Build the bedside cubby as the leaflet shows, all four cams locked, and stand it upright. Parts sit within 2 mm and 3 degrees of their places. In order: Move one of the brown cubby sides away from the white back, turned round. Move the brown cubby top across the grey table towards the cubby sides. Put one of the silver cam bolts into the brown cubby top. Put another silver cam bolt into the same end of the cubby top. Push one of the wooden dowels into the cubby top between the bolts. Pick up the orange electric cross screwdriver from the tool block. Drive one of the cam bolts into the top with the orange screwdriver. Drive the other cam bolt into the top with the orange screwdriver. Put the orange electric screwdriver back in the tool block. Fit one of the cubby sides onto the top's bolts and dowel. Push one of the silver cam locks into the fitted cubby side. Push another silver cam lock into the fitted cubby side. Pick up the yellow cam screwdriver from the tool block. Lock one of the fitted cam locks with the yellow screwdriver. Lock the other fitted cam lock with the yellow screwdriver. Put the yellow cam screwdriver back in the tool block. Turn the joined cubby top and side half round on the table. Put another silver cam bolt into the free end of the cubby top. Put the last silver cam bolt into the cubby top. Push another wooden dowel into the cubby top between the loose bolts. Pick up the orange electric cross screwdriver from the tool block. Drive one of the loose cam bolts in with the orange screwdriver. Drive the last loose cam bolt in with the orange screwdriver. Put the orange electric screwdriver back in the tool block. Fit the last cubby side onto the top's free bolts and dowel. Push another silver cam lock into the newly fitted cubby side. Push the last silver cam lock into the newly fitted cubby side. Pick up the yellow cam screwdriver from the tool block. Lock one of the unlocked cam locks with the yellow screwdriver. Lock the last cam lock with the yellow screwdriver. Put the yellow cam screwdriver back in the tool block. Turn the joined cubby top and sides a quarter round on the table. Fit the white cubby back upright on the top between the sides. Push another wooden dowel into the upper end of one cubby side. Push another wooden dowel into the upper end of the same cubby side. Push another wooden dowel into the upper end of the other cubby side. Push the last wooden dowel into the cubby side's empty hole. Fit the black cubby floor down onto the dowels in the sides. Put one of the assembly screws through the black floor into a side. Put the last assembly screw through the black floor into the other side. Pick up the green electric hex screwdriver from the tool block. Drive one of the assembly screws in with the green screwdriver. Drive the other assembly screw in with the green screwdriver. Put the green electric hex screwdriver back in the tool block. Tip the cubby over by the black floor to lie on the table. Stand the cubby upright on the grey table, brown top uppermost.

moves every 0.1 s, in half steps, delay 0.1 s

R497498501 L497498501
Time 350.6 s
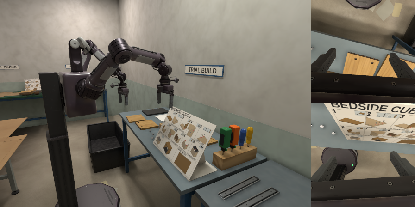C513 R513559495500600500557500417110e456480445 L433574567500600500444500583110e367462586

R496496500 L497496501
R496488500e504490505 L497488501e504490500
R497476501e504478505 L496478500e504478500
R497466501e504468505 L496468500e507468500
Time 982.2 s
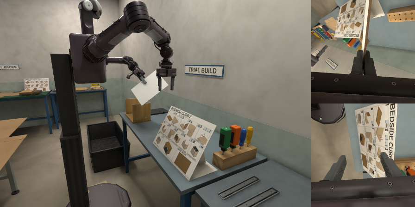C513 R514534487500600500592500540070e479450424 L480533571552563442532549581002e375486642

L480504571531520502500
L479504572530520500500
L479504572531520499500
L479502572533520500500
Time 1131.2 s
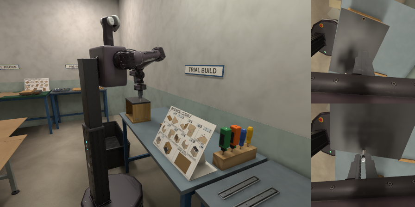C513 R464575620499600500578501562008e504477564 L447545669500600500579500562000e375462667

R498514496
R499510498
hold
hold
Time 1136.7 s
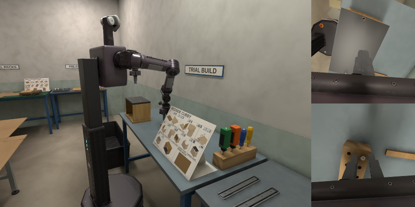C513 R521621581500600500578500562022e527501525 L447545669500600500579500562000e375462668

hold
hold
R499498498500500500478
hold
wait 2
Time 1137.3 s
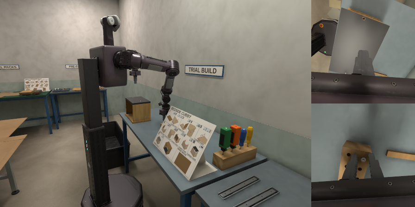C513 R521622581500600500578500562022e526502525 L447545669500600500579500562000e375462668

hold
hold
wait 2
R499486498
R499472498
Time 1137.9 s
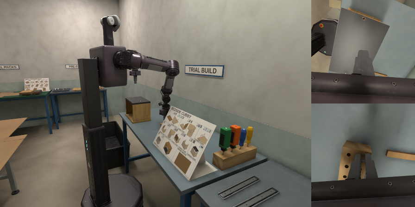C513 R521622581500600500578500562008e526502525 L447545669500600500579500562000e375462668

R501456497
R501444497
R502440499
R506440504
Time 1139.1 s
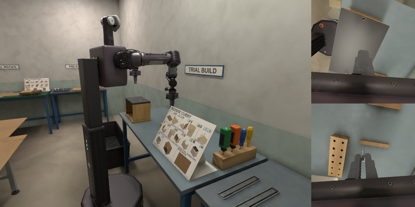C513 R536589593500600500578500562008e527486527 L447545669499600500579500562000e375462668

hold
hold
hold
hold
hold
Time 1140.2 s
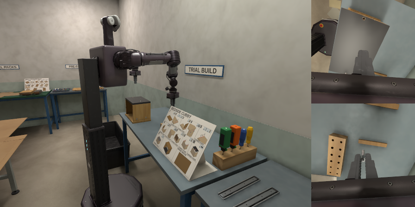C513 R537589593500600500578500562008e527486527 L447545669500600500579500562000e375462668

B501525525
B502537537
B502546545
B502550549
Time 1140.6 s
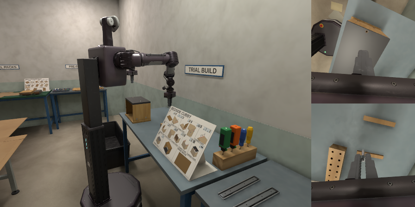C513 R529589608499600501574500567008e522486543 L434544678499600501574500567000e360462673

B501550550
B501546546
B501538538
B501528528
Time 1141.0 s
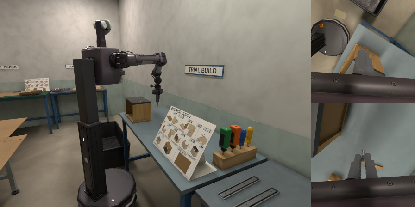C513 R502589646500600499563500578008e507486578 L397545701500600499563501577000e328462682

B501515516
hold
hold
hold
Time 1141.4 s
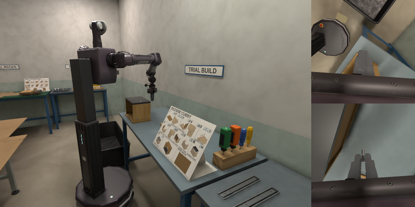C513 R492588657500600500559500581008e501486590 L384545706500600500559500581000e316462684

hold
hold
hold
hold
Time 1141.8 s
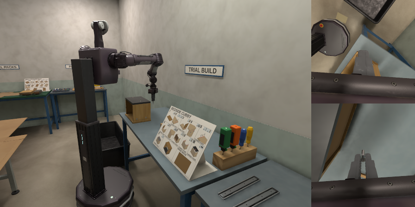C513 R493589656500600500559500581008e501486590 L386545705499600500559500581000e316462684

hold
hold
R501478496
R496454499
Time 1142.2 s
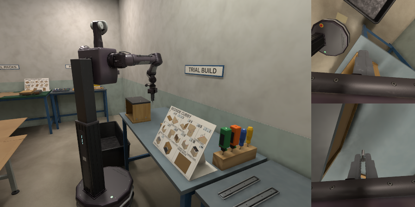C513 R492588656500600500559500581008e501485589 L385545705500600500559500581000e316462684

R486430503
R475416507
R455420517e482452520
R438436525e470450535
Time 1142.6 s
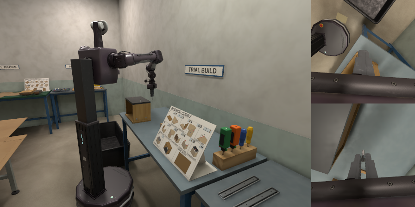C513 R490575657500600500559500581008e501480588 L385545705500600500559500581000e316462684

R423458532e464468546
R413478534e456474554
R411490534e452484557
R413496536e452502557
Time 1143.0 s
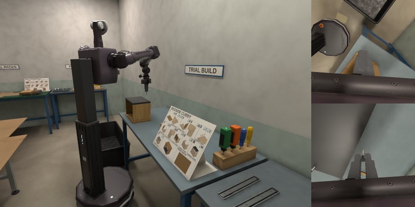C513 R474565664500600500559500581008e493471597 L385545705500600500559500581000e316462684

R413498534e450508555
R413498534e447508552
R411498534e441510553
R413500534e439512549
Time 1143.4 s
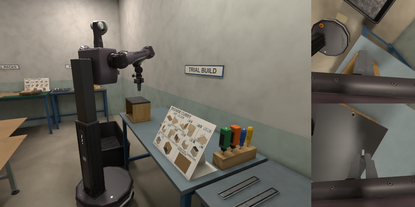C513 R454565673500600500559500581008e483471609 L385545705500600500559500581000e316462684

R430508527e447514539
R451514518
R477520509
R496524499
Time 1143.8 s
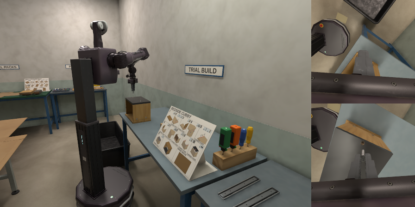C513 R438566680500600499559500581008e472473617 L385545705500600500559500581000e316462684

R503516495
hold
hold
hold
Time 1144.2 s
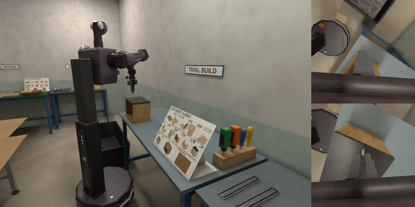C513 R438570680500600500559500581008e471476618 L385545705500600500559500581000e316462684

hold
hold
hold
hold
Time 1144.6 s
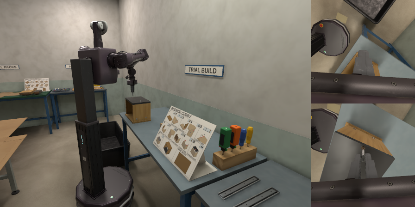C513 R438570680500600500559500581008e471476618 L385545705500600500559500581000e316462684

R501498496
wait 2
R497504496
R498510498
R498514498
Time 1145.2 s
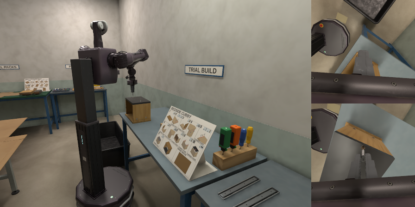C513 R437570680500600500559500581008e471476618 L385545705500600500559500581000e316462684

R499514496
R499514496
R499512496
R499512496
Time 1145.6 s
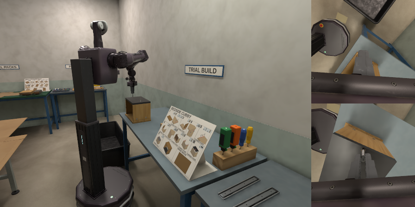C513 R437574680500600500559500581008e470478619 L385545705500600500559500581000e316462684

R501514496
R501514496
R501512496
R502506498
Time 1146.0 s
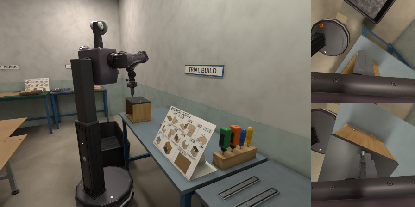C513 R437577680500600500559500581008e470480619 L385545705500600500559500581000e316462684

hold
hold
hold
hold
R501498496500502500514
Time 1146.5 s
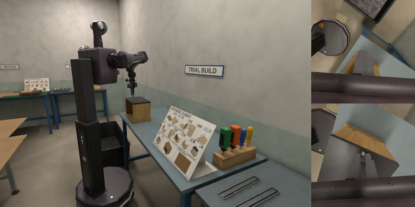C513 R437578680500600500559500581008e470480619 L385545705500600500559500581000e316462684

hold
hold
hold
hold
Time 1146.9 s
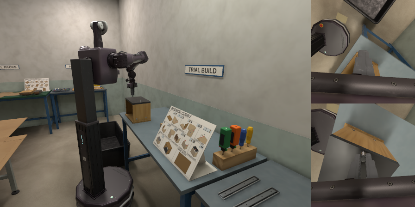C513 R437578680500600499559500580017e470480619 L385545705500600500559500581000e316462684

hold
R500494498
R500478498
R499462496
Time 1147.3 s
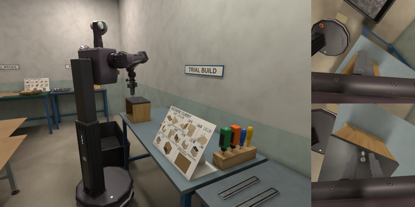C513 R437577680500600499559500580022e470480619 L385545705500600500559500581000e316462684

R501470496
hold
hold
hold
B500497498
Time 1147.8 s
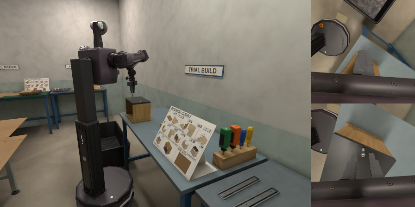C513 R437572680500600500559500580022e470478619 L385545705500600500559500581000e316462684

B499490490
B497479480
B495467469
B493456460
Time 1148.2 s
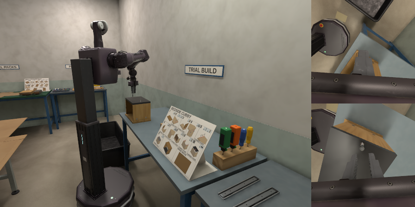C513 R442573677501600499562500579022e475478613 L391545703500600499561500579000e323462683

R509496487502500501500 B491448452
B490443446
B490439442
B489437440
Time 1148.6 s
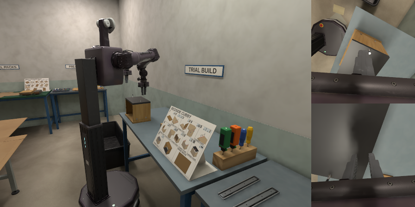C513 R474572648500600500572500569022e496477581 L427545682499600500572500569000e355462673

B488437440
B489440442
B490443446
B491449451
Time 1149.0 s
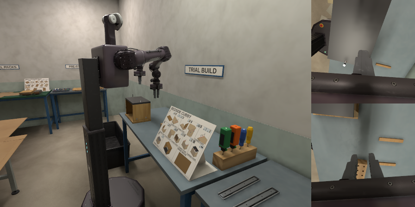C513 R508572604500600500585500553022e517477530 L468545647499600500585500553000e400462650

B493456459
B495466468
B497477478
R495500507 B498488488
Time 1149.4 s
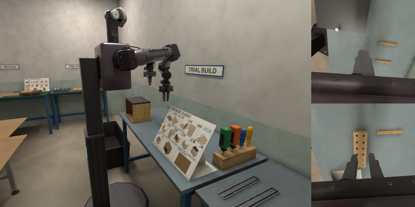C513 R522572577500600501590500543022e523477508 L488544623499600501590500544000e416462638

hold
hold
hold
hold
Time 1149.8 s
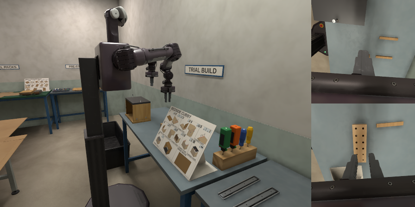C513 R524572573500600500591500542022e523478503 L491545620500600500591500542000e420462635

hold
hold
hold
hold
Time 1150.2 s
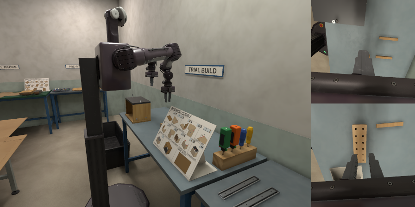C513 R524572573500600500591500541022e523478503 L491545620500600500591500542000e420462635

hold
hold
L499498496 E492500
R500498494 E469500
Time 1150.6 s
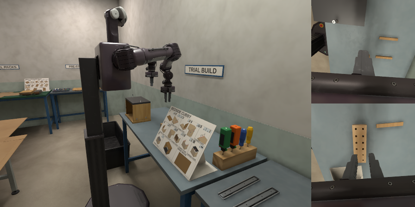C513 R524572574500600500591500541022e523478503 L491545621500600500591500542000e420462635

E436500
E404500
E380500
E371500
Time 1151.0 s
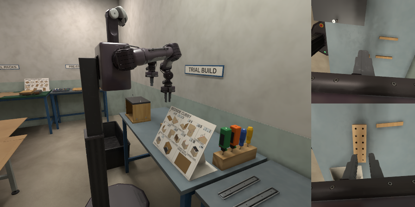C513 R524572573500600500591500541022e523478503 L491545620500600500591500542000e420462635

E377500
E400500
E434500
hold
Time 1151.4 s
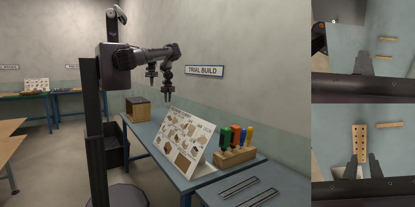C513 R524572573500600500591500541022e523478503 L491545620500600500591500542000e420462635

hold
hold
hold
hold
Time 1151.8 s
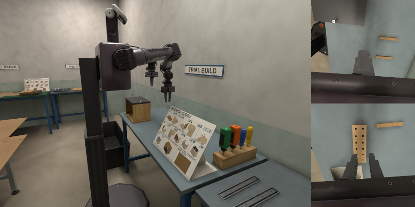C513 R524572573500600500591500541022e523478503 L491545620500600500591500542000e420462635

hold
R502480488500492500540
R510462476500484500540
R525466448500476500540
R537482419500470500540
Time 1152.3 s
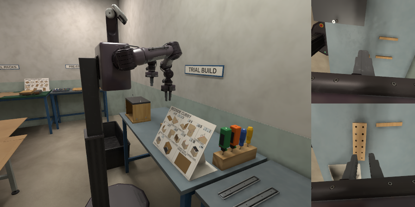C513 R525568571500600500588500547022e524475500 L491545620500600500591500542000e420462635

R546492403502468500539
R548496399500470500500e523478418
R546500401500470500500
R547498405500470500500
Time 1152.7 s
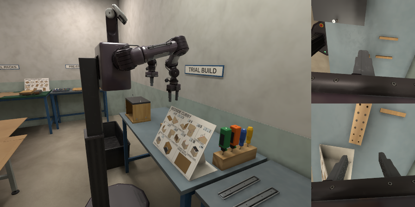C513 R535566552500600500575500566062e531470482 L491545620500600500591500542000e420462635

R546498405500470500500
R546498403498470500500
R546500401498470500500e497488430
R546500401500470500500e493488432
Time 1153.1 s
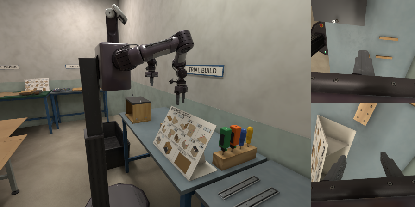C513 R546566531500600500558500582070e532467463 L491545620500600500591500542000e420462635

R549498403500470500500
R546498403500468500500e491512432
R546500403500468500500e489516434
R546500403500470500500e487512444
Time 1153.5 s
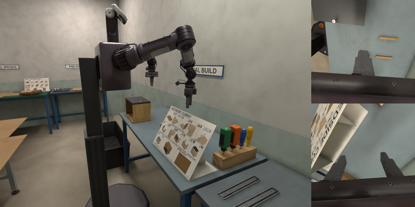C513 R557566510500600500537500593070e530466447 L491545620500600500591500542000e420462635

R549498405500470500500e485516444
R546498403500470498500e485518450
R547498405500470498500
R547498405500468500500
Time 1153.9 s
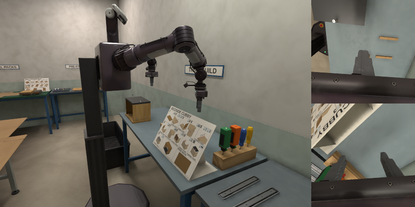C513 R568566489500600501515499599070e526469432 L491545620500600500591500542000e420462635

R545498405498468500500e490518472
R547498405498470498500e492516478
R547500405500470500500e494508486
R547500407500468500500e498514492
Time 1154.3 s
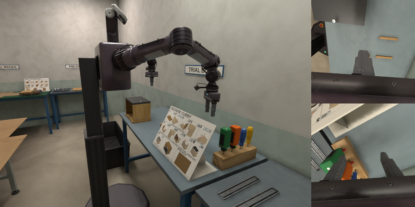C513 R578566468500600500491500600070e523472425 L491545620500600500591500542000e420462635

R543506409500468498500
R539514417500468498500
R525528446498472500500e512524512
R512536474498480500500e514528514
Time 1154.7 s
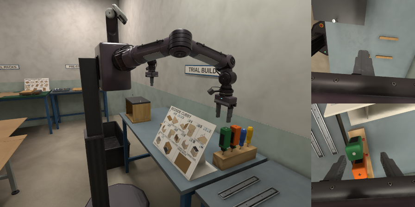C513 R589568448500600501468499595070e522475423 L491545620500600500591500542000e420462635

R502524492500490498500e508516508
R498506500500496498500e504508504
hold
hold
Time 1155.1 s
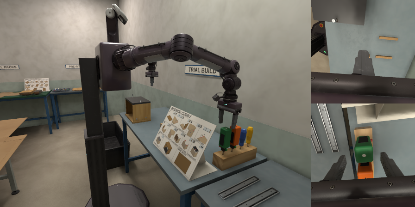C513 R591573445500600500459500591070e523479423 L491545620499600500591500542000e420462635

hold
hold
R496498504
hold
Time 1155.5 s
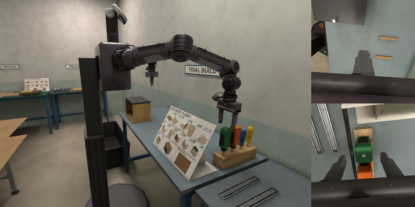C513 R590573445500600500459500591070e523479423 L491545620499600500591500542000e420462635

hold
hold
R498508502500500502500
R500520504498500502500
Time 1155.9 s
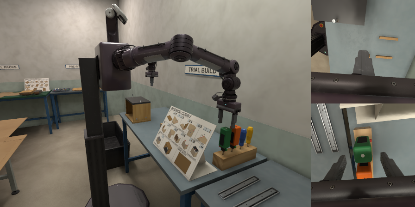C513 R590574445499600500459499591070e524479424 L491545620500600500591500542000e420462635

R502534504498500502500
R500546502e514532520
R496550500
R496548500500500500500
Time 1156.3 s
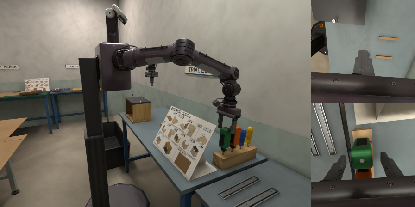C513 R591582446498600499459500591070e526483426 L491545620499600500591500542000e420462635

R496548500
R496548500e508536518
R496538500
R496526500
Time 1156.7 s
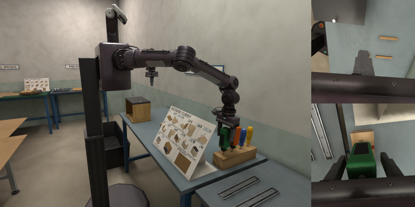C513 R591593446497600499459499591070e527489429 L491545620500600500591500542000e420462635

R498512500
R496502500
hold
R496496500500500500460
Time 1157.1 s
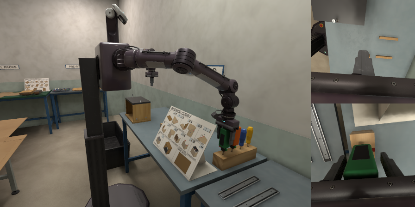C513 R591596446498600499459500591070e527492429 L491545620499600500591500542000e420462635

R498496500500500500460
R498498500500500500460
R496498500500500500460
R496498500500500498460
